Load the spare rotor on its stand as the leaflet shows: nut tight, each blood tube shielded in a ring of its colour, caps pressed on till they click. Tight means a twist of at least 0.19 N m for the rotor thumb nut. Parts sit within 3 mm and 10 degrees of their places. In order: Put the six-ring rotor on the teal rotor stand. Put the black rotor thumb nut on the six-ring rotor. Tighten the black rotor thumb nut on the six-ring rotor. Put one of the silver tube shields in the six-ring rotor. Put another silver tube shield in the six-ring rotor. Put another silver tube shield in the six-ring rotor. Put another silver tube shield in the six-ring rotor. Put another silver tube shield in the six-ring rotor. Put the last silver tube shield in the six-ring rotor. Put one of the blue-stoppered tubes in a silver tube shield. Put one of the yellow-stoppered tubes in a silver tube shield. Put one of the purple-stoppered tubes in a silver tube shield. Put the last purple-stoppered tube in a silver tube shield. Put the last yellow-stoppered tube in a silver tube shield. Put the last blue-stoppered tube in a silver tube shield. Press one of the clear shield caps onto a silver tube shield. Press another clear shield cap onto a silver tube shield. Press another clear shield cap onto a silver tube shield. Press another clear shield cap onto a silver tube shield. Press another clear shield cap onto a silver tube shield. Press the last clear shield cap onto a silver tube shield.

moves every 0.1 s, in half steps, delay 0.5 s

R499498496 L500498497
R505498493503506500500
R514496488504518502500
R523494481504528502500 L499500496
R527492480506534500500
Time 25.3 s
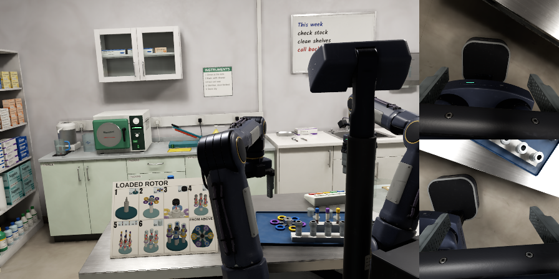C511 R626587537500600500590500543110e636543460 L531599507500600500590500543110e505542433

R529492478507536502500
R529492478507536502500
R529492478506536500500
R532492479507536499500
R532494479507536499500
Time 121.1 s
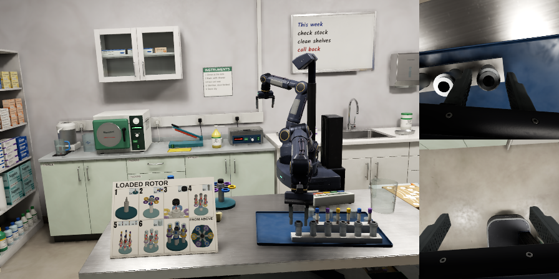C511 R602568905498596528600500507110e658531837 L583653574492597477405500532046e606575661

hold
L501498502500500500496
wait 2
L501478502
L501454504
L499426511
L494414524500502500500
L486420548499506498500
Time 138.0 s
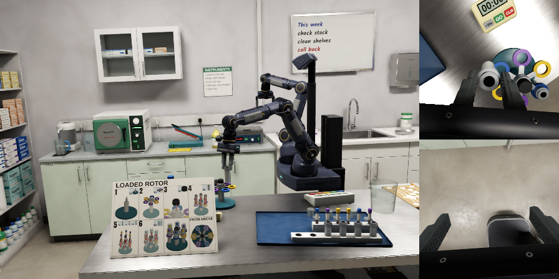C511 R602568905498596528600500507110e658531837 L514616661488599487427500569031e592547699

L481552521500504500500
L492548509
L500532503
L503516500
hold
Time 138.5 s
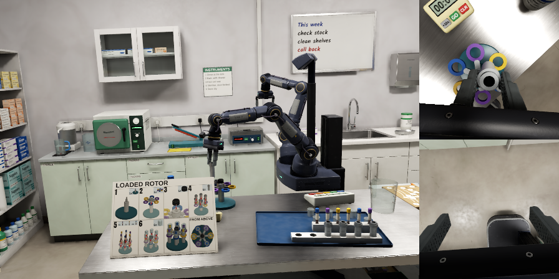C511 R602568906498596528600500507110e658531837 L497615678487598488435501576031e580553705

hold
hold
hold
L503498497
hold
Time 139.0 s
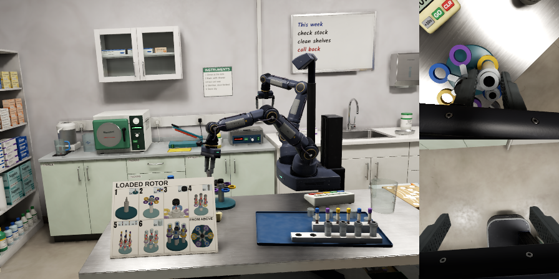C511 R602568905498596528600500507110e658531837 L493627682487598489437500578031e577556706

L504498499
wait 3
L502506499
L500514500
L500520500
L503524500
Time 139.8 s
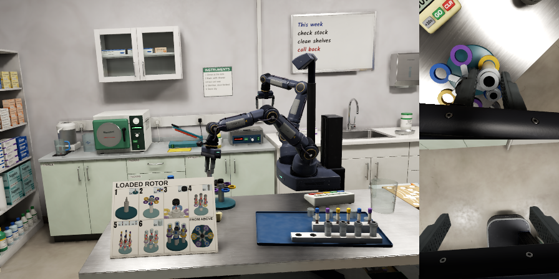C511 R602568905498596528600500507110e658531837 L494627682487598489437500578031e577556706

L503536500
L503548500
L503550500
L503544500
L502532499
L503520500
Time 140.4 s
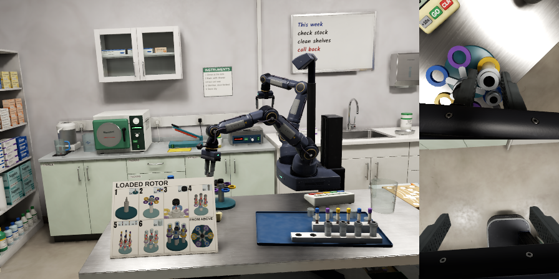C511 R602568905498596528600500507110e658531837 L493630682487598489437500578031e576557706

hold
L501500502
hold
hold
L503500500500500500513
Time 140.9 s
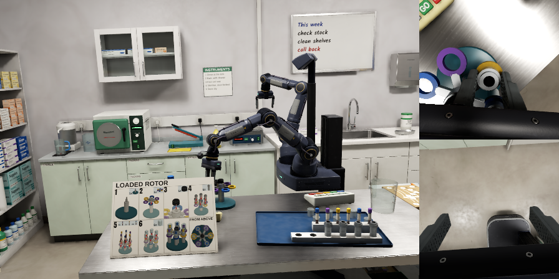C511 R602568905498596528600500507110e658531837 L493643682487598489437500578031e574560705

hold
hold
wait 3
L500486500
L500468500
L506446495
